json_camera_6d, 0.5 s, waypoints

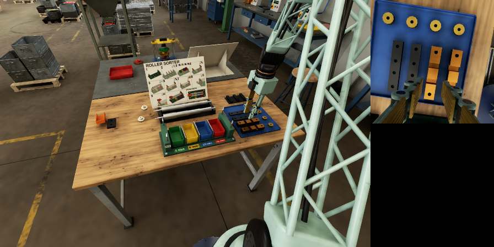R 381 -66 958, -2 72 70, 26 68 -69, 42. Base. Head -15 45. Camera 738, 0 -71 -71
{"arm": {"position": [0.381, -0.066, 0.958], "rotation": [0.965, -0.169, 0.200, 0.261, 0.678, -0.687], "gripper": 0.042}, "base": [0.000, 0.000, 0.000], "head": [-0.261, 0.785]}

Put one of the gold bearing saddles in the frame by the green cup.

{"arm": {"position": [0.396, -0.049, 0.983], "rotation": [0.966, -0.184, 0.183, 0.259, 0.684, -0.682], "gripper": 0.042}, "base": [0.000, 0.000, 0.000], "head": [-0.262, 0.785]}
